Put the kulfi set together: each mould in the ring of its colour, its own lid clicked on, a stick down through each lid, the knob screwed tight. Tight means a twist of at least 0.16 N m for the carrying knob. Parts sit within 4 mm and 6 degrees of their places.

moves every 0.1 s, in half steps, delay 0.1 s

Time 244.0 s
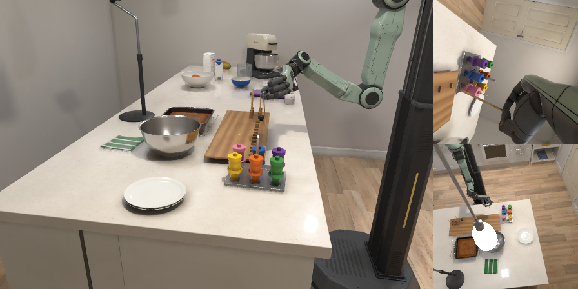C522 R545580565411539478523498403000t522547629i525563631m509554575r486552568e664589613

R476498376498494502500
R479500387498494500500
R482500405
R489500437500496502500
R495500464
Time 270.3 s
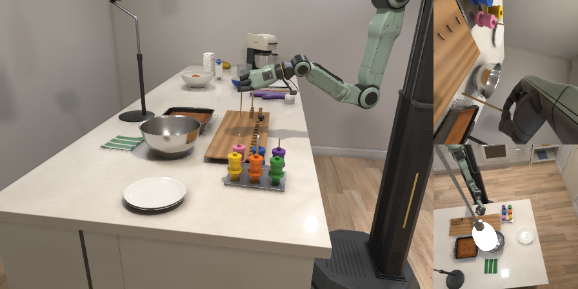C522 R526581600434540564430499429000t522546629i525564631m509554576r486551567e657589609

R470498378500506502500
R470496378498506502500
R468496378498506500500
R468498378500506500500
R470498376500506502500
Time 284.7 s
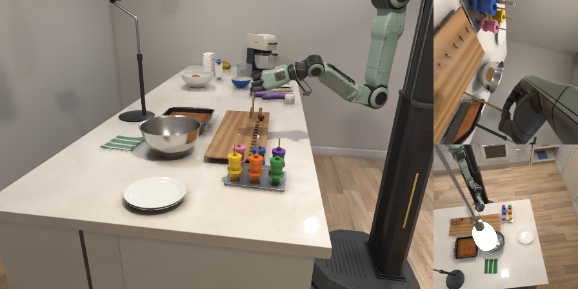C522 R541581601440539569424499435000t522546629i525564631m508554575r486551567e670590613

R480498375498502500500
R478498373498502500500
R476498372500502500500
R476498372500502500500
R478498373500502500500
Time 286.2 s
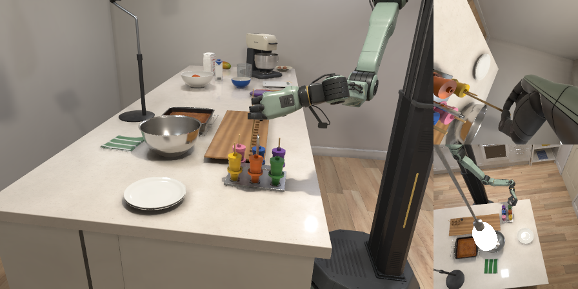C522 R534580514445537574419498441000t522546629i525563631m508554575r486551567e637568561

R508500501
hold
hold
hold
R500502500500500498500
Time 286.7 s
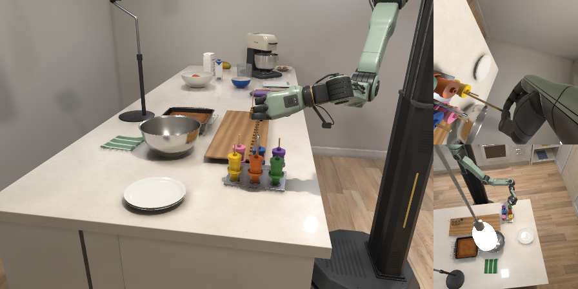C522 R535580514445538574419498441000t522546629i525563631m508554575r486551567e638568561

R500506500502500496500
R498510500503500492500
R498512498503502488500
R498512496503502490500
R498510498
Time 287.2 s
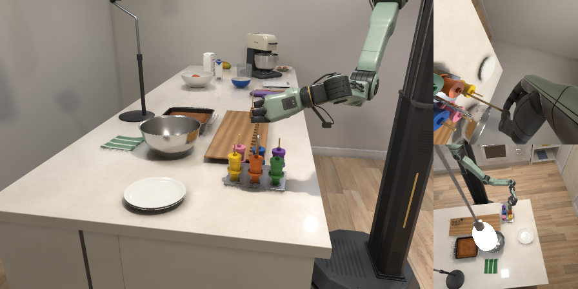C522 R535583513448540576419506442000t522546629i525563631m508554575r486551567e636566559

R500512502500500498500
R500512502
R500512502
R500508500
hold
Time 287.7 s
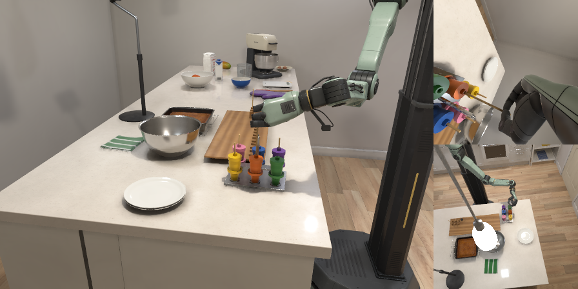C522 R535586514449540576419507442000t522546629i525563631m508554575r486551567e636566560

hold
hold
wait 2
R500502500
R500506500
R500510500
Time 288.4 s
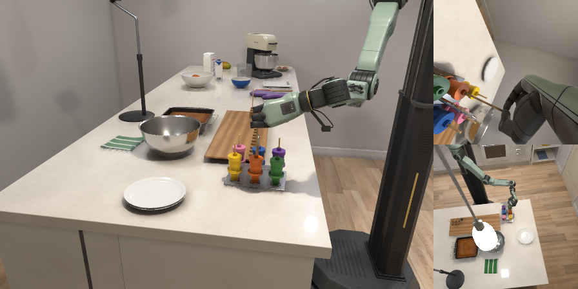C522 R535587513449540576419507442000t522546629i525563631m508554575r486551567e636566560

R500510502
R500508502
R500508500
hold
hold
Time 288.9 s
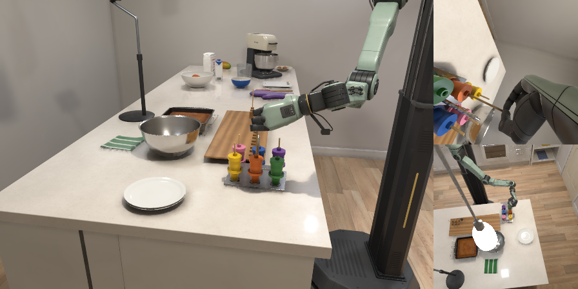C522 R535589513449540576419507442000t522546629i525563631m508554575r486551567e636566560

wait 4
R500498502
hold
hold
hold
R500512500
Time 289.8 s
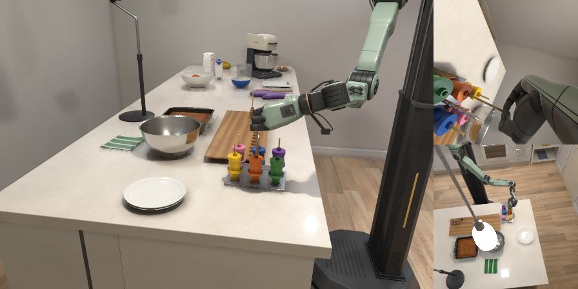C522 R535589514449540576419507442000t522546629i525563631m508554575r486551567e636567560

R502526500
R502544502
R500560502
R498564500
R500560500
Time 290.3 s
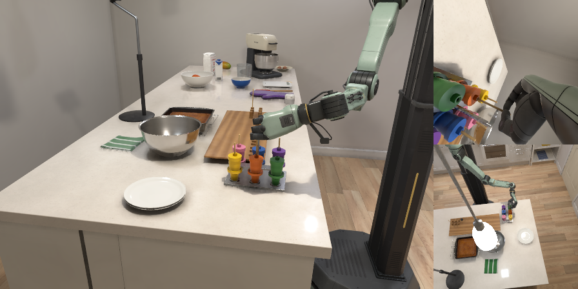C522 R535600514449540576419507442000t522546629i525563631m508554575r486551567e636567560

R500548500
R500534500
R500520500
R500512500t501514491i503487492
R500504500t500505498i501495498
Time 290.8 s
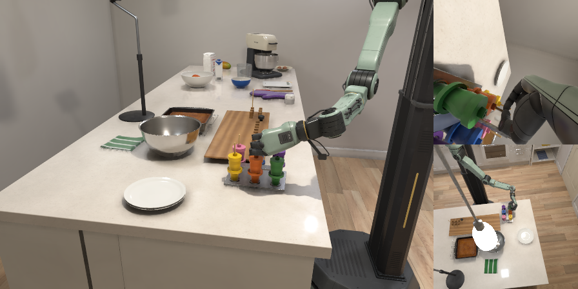C522 R535610514449540576419507442000t522546629i525564631m508554575r486551567e635566559

Rt500499500i500501500
hold
Rt501498500i500501500
Rt500498500i499502500m500500501r500499501
Rt500495500i499506500m500499507r500498506
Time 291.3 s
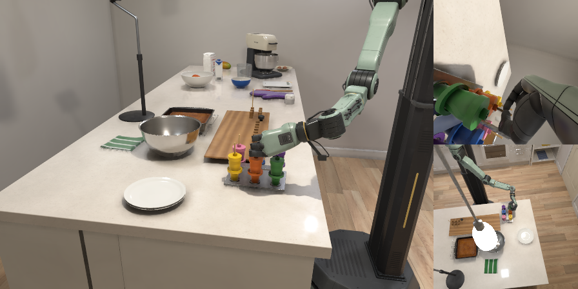C522 R535610513449540576419507442000t522545629i525564631m508554575r486551567e635566559

Rt500493499i499509499m500500508
Rt500495499m500499510r500499507
Rt500498500r500499507
Rm500499505r500499506
Rm500500503
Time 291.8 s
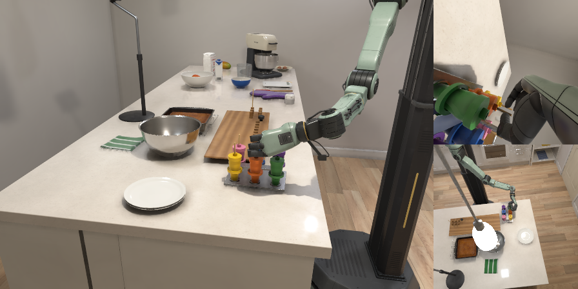C522 R535610514449540576419507442005t522539629i524574631m508552587r486549577e635566559

hold
Rr500500501
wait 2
R500494500
R500486502
R504472506
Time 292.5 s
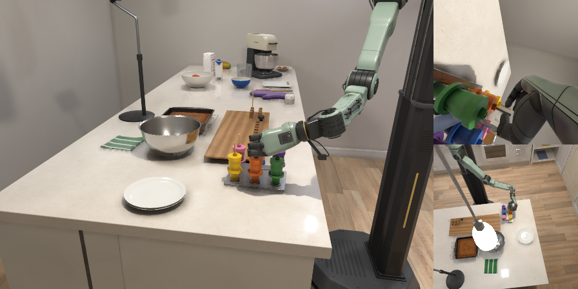C522 R535608514449540576419507442005t522539629i524574631m508552589r486548580e636566560

R509460513500498500500
R518456527500496500500
R525456540500496500500
R528460548500496500500
R529464560502494502500
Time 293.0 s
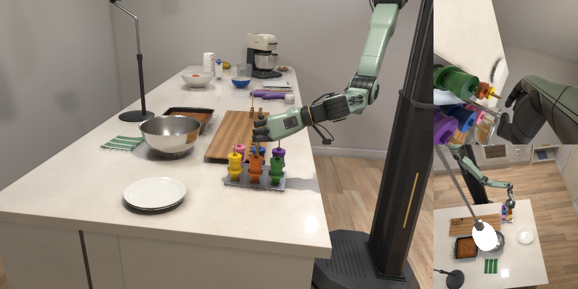C522 R540598521446541573422506438005t522539629i524574631m508552589r486548580e642575570

R530470570502494502500
R529476580500494500500
R522484599500492500500
R515492615500490502500
R508498626500488502500
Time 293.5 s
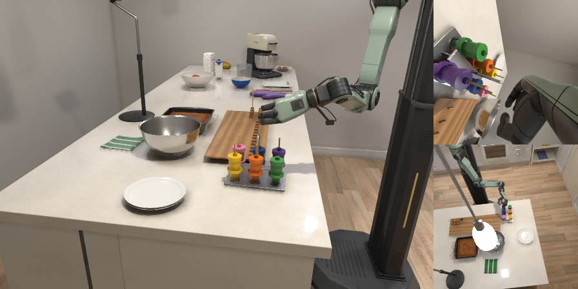C522 R547592545439542568427505431005t522539629i524574631m508552589r486548580e655586592

R504502628500488502500
R504506628500488502500
R504506624500488500500
R503504616500490500500
R503502608500490502500
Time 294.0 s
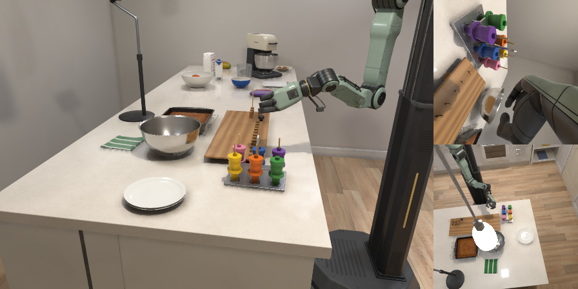C522 R548593582431542558437504422005t522539629i524574631m508552589r486548580e673590614

R502504598500490502500
R503504590500492502500
R503504586500492500500
R503504582500492500500
R501502580500492500500
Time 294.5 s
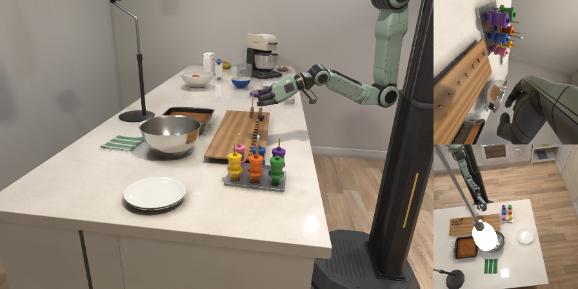C522 R548594604426542552444503417005t522539629i524574631m508552589r486548580e687589616

R501502580500494500500
R503504580500494500500
R502504578500492500500
R502504578500492502500
R501502580500492500500
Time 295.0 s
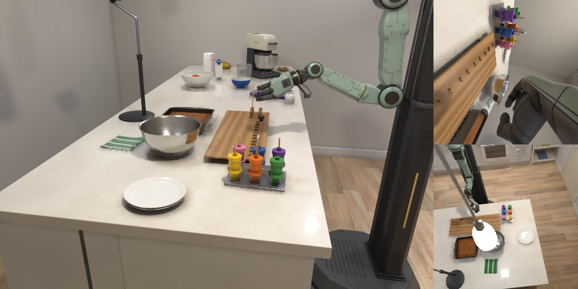C522 R549594626421542545451502413005t522539629i524574631m508552589r486548580e687589611

R501502584500492500500
R501502586500492500500
R501504590500492500500
R500502596500492500500
R500504602500492498500
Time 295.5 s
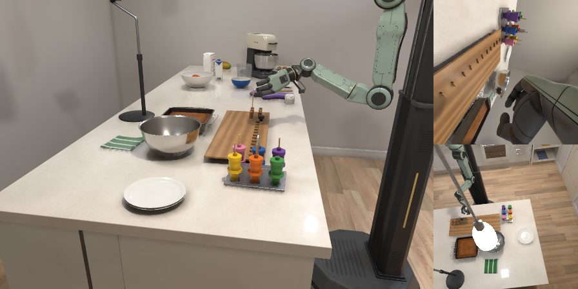C522 R549595650417541537459501409005t522539629i524574631m508552589r486548580e676590612

R501504614500490498500
R500504624500488498500
R500506628500488498500
R500506626498488498500
R499504616498490498500
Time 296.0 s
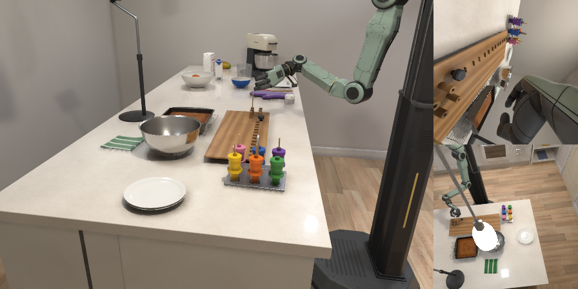C522 R550596683413541527471500404005t522539629i524574631m508552589r486548580e658587632

R500502600500492498500
R502502568500494498500
R501500538
R499500516502500498500
hold
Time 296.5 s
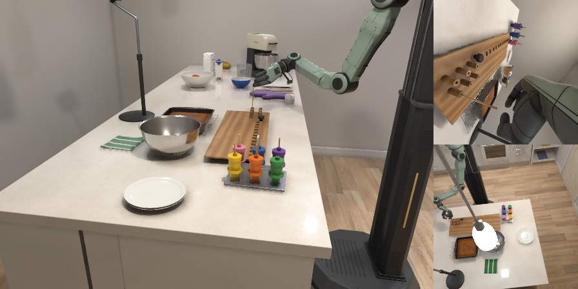C522 R550596700412542522476500403005t522539629i524574631m508552589r486548580e652582646

hold
hold
hold
R500508500
R498514498
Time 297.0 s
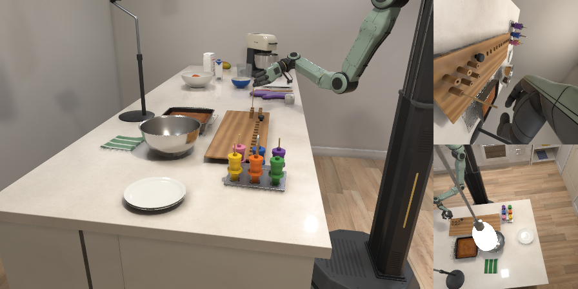C522 R550598700412542522476500403005t522539629i524574631m508552589r486548580e652582646

R498522498
R498530500
R500532500
R500526498
R500516498
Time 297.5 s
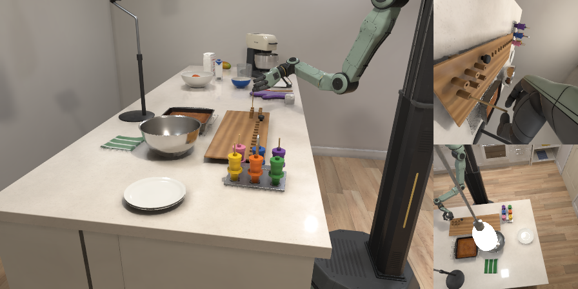C522 R550604699412542522476500403005t522539629i524574631m508552589r486548580e652583646

R500508500
hold
hold
R500500500t500502500i500498500
Rt500505499i501495500
hold
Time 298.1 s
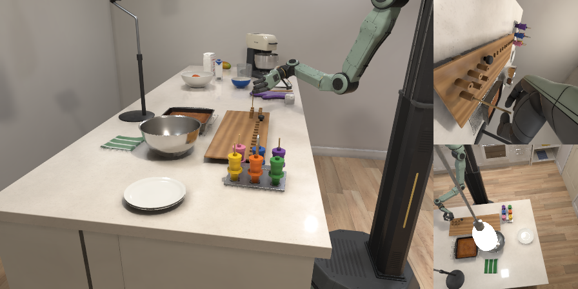C522 R550605699412542522476500403002t522541629i524572631m508552589r486548580e652583645

Rt500504500i501495500
Ri500495500
Rt500503500i500495500
Rt500504500i500495500
Rt500504500
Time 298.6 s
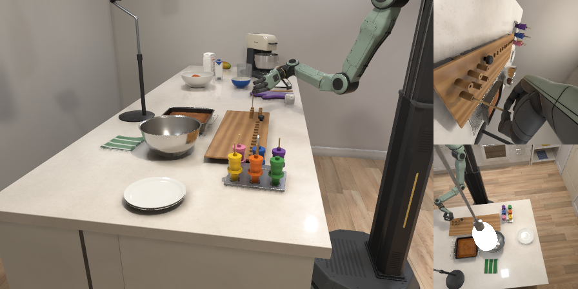C522 R550606699412542522476500403000t522546629i525564631m508552589r486548580e652583645

Rt500501500i500499500
Rt501505496i501494496m500500499r500500498
Rt502512493i503488492m500500496r500500496
Rt503517489i504483488
Rm500500496r500500496
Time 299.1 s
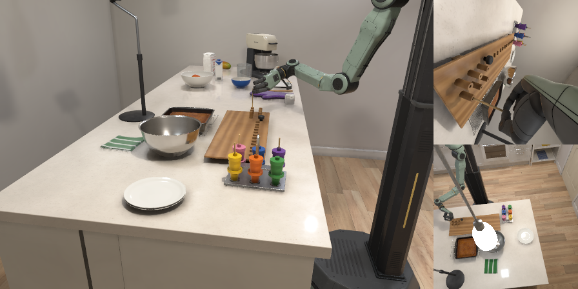C522 R550605699412542522476500403000t522546629i525564631m508552586r486548576e652583645

Rm500500496r500500497
Rm500500496r500500497
Rm500500496r500501497
hold
Rm500500496r500501497
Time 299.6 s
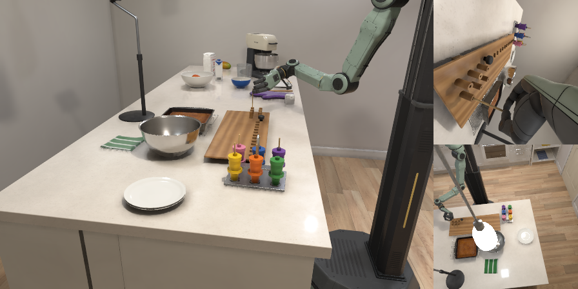C522 R550605699412542522476500403000t522546629i525564631m508552580r486549571e652583645

R500496500
R500490500m500501497r500501497
R500476500
R500458500
R500438500m500501499r500502499
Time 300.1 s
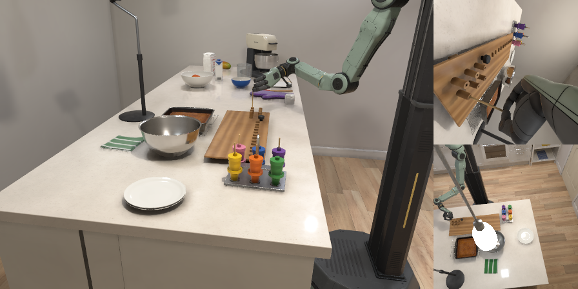C522 R550600699412542522476500403000t522546629i525564631m508553576r486550568e652582646

R500426496
R498430480498502500500
R497440458498504500500
R494460426500506502500
R494478396500510502500
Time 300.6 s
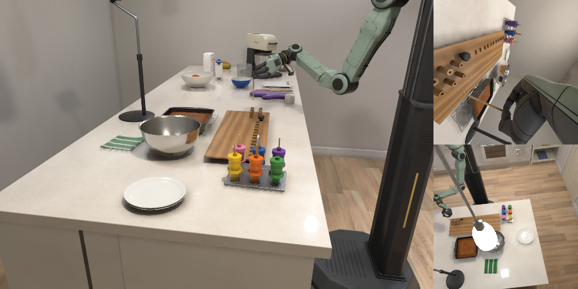C522 R549583688413543526471500404000t522546629i525564631m508554576r486552567e653584641

R492490376500512502500
R491494370500512502500
R493498370500512502500
R494500374500512504500
R493498384500510504500
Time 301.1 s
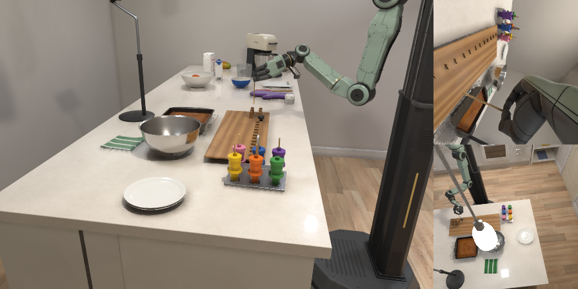C522 R547582656417542536460500408000t522546629i525564631m508554576r486552567e667590618

R494498396500510502500
R494500402500508502500
R495500408498508502500
R493500414498508502500
R493502414500506502500
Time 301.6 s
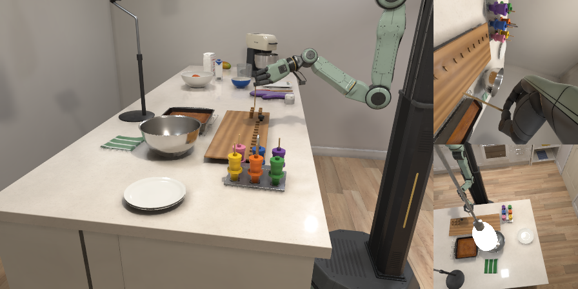C522 R545581630420541544451500413000t522546629i525564631m508554576r486552567e679590612

R493502414500506502500
R493500416500508500500
R493498416500506500500
R493500416500506502500
R493500416500508502500
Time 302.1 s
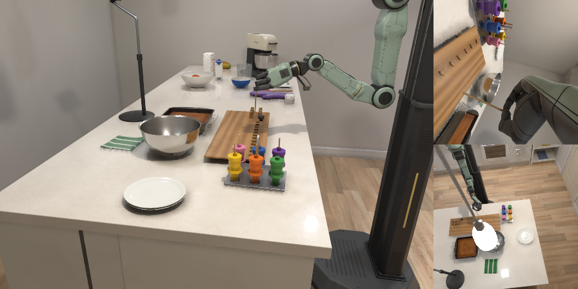C522 R543581607424540551445500417000t522546629i525564631m508554576r486552567e680590615

R495498414500508502500
R497498410498508500500
R494498404498508500500
R496500402500508500500
R500500396500510500500
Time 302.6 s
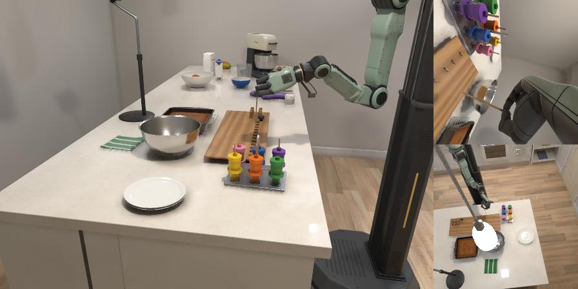C522 R542581580429539558436499423000t522546629i525564631m508554576r486552567e669590612

R505498387500510502500
R510498381500512502500
R516498374500512500500
R520498370498512500500
R522498370498512500500
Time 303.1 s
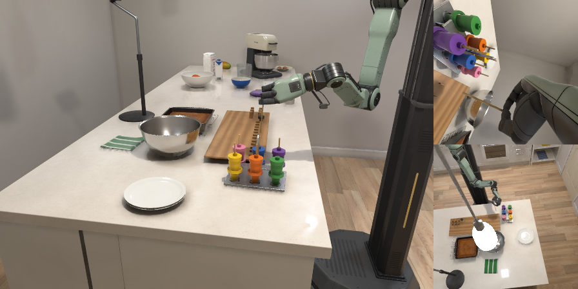C522 R546580549435538566428498430000t522546629i525564631m508554576r486552567e656587594

R520498370500512500500
R520496370500512500500
R518496382500512500500
R516498396498510498500
R512500425498506498500
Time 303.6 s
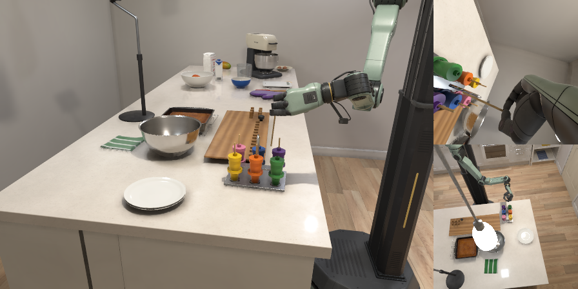C522 R551580516443538573420498439000t522546629i525564631m508554576r486552567e647575567

R508498455500504500500
R504498480
hold
hold
hold
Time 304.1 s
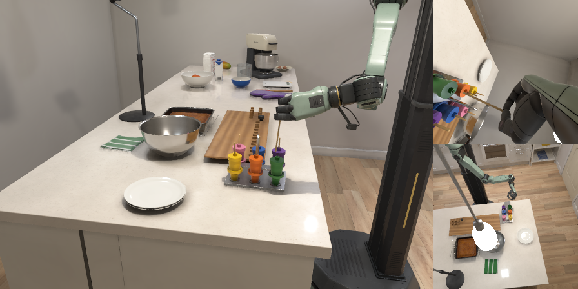C522 R553579510445538574419498441000t522546629i525564631m508554576r486552567e646571561

hold
R498504500500500496500
R498510502500500494500
R498514502501500492500
R500518500503500492500
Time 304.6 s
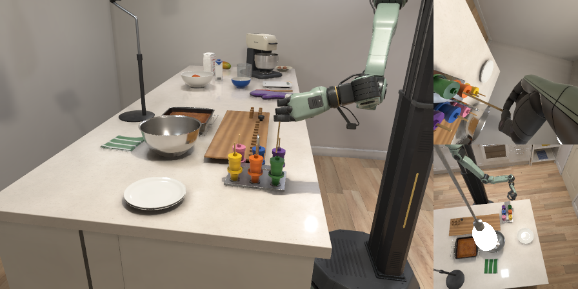C522 R552582510447540575419502441000t522546629i525564631m508554576r486552567e645571561

R500514500502500494500
R500512500500500496500
R500512500500500498500
R500512500
R500510500
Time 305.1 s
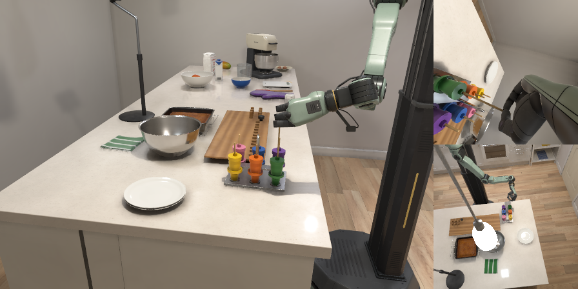C522 R552586510448541575419505441000t522546629i525564631m508554576r486552567e645571561

R500508500
hold
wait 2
R500502502
R500506502
R500510500
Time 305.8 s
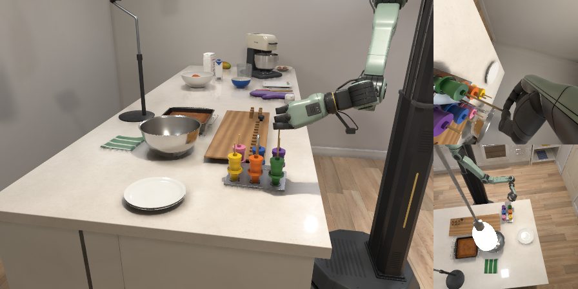C522 R552587510448541575419505441000t522546629i525564631m508554576r486552567e645571562

R500510500
R500508500
R500506500
hold
hold
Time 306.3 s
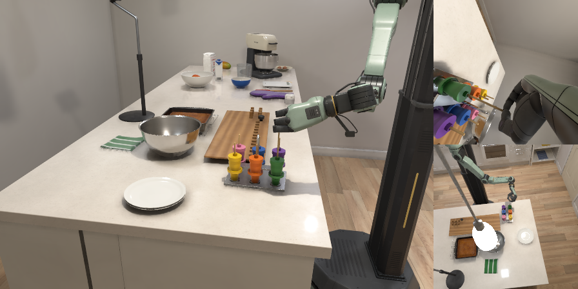C522 R552589510448541575419505441000t522546629i525564631m508554576r486552567e645571562

R500500500
hold
R500502500
R500512500
R500524500
R500542500
R500558500
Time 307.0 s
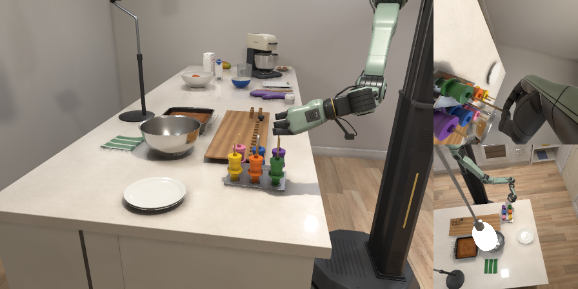C522 R552593510448541575419504441000t522546629i525564631m508554576r486552567e645571562

R500564502
R500562500
R502548500
R502534500
R500520500
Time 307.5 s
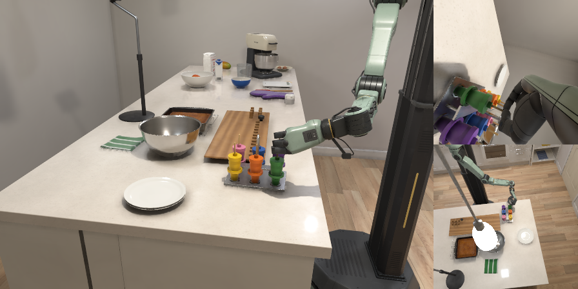C522 R552608510448540575419505441000t522546629i525564631m508554576r486552567e645571562

R500512500t502513493i503487492
Rt501505498i501495498
R500506502t500499500i500501500
hold
Rt501498500
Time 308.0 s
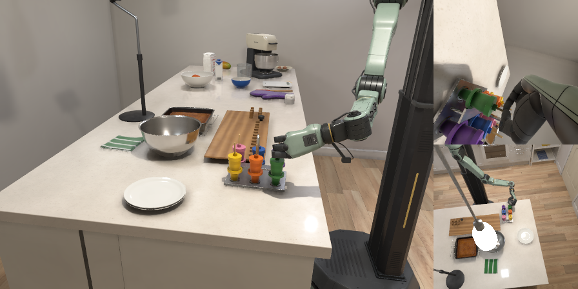C522 R552610510448541575419504441000t522546629i525564631m508554576r486552567e645571562

Rt500497500i499503500m500499502r500499502
Rt500495500i499507500m500499507r500498506
Rt500493500i499508500r500499506
Rt500496500m500500507r500499506
Rm499500507r500499506
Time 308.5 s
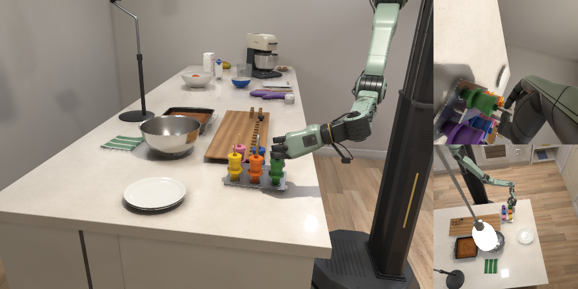C522 R552611510448541575419504441004t522540629i524572631m508553582r486551573e645571562

Rm499499506r500498505
Rr500499504
Rm500500502r500499502
hold
hold
R500492500
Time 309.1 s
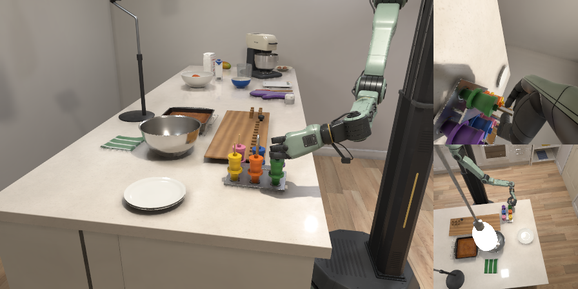C522 R552611510448541575419505441005t522539629i524574631m508552589r486548580e645571562

R500484500
R500472500
R500464502
R500468502
R500480500
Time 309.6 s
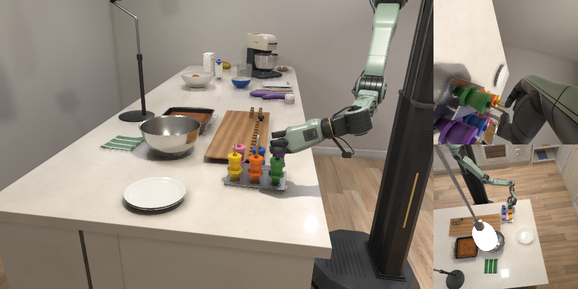C522 R552604510447541575419504441005t522539629i524574631m508552589r486548580e646572562

R500490500
hold
hold
hold
Rt500496505i499505506m500500505
Rt500483516i497521517m499506527
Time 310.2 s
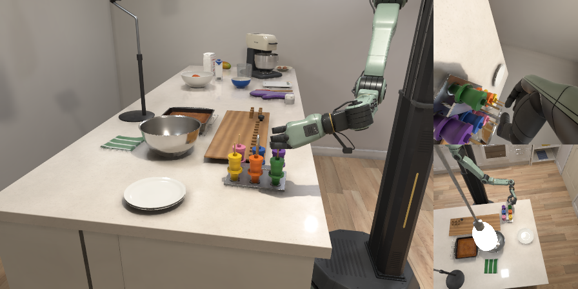C522 R552602510448541575419505441007t522538630i523575633m508552590r486548580e646572562

Rt499464519i503538518m498533551
Rt500461513i506539510m499563551
Rt500470504i506525502m500559530
Rt498483499i505510499m503541508
Rt498491499i503506499m502518501
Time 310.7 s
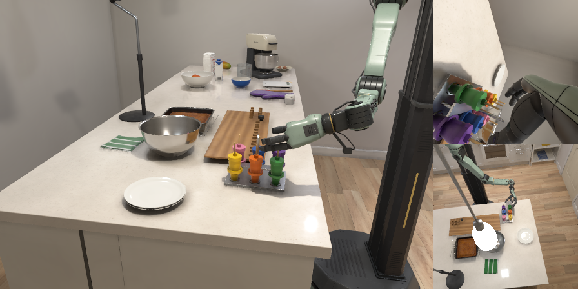C522 R552602510448541575419505441105t522494649i528621650m506613650r486548580e646572562

Rt498495499
hold
R500500502
R505496514498500498500
R510492527496500496500t500501500
